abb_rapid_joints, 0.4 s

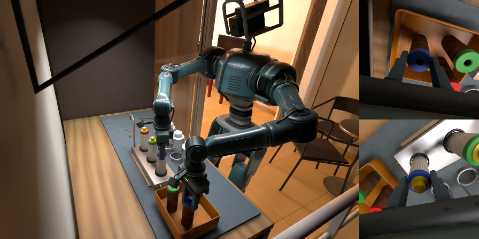R joints 84 -10 -99 52 -89 80 -99, 506 97 153, 0 1 -100, -33 -94 -1, 40. L joints 84 52 -102 81 -91 74 -149, 514 341 122, 0 1 -100, 3 -100 -1, 41. Torso joints 488. Base. Camera 824 744 671, -47 -77 -44, -87 49 7
T_ROB_R: MoveAbsJ [84.3,-9.6,-98.5,52.0,-89.2,80.2,-98.6], vmax, fine, tool0;
T_ROB_R: g_MoveTo 40.3;
T_ROB_L: MoveAbsJ [83.8,52.1,-101.6,80.6,-91.3,73.6,-149.2], vmax, fine, tool0;
T_ROB_L: g_MoveTo 41.2;
Set_torso [487.9];
Set_base [0.0,0.0,0.0];

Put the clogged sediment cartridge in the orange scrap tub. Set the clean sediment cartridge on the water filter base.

T_ROB_R: MoveAbsJ [84.3,-9.3,-98.6,52.6,-89.3,80.1,-98.3], vmax, fine, tool0;
T_ROB_R: g_MoveTo 58.3;
T_ROB_L: MoveAbsJ [83.7,52.2,-101.6,80.8,-91.5,73.4,-149.1], vmax, fine, tool0;
T_ROB_L: g_MoveTo 58.2;
Set_base [0.1,-0.1,0.0];
